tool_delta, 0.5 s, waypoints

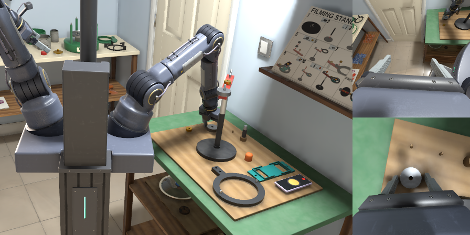R 270 909 1789, 22 94 26, 76 0 -64, 73. L -503 524 1653, 54 64 54, 57 20 -80, 110. Base. Camera 1717, 4 44 90, 99 -10 0

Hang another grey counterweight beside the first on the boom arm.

R500500500500500500473 L500500500500500500500 B500500500
